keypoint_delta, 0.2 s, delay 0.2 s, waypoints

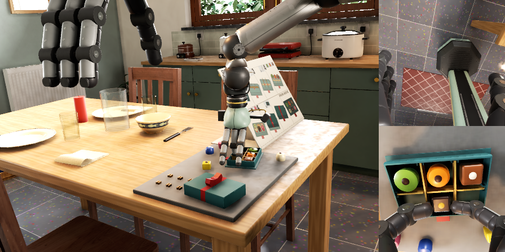R 122 391 1030, 0 100 -1, -34 -1 -94, 22, tips 0 -21 129, 23 101 130, 0 19 131, -23 102 129. L -81 36 403, 0 100 0, 44 0 90, 126, tips 0 76 145, 23 -74 147, 0 -74 147, -23 -74 147. Base. Camera 424, -2 28 96, 100 7 0

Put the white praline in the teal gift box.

R501489500496500495498500504t500500500i500501499m500499500r500500500 L500500499500500501500500501 B500500500
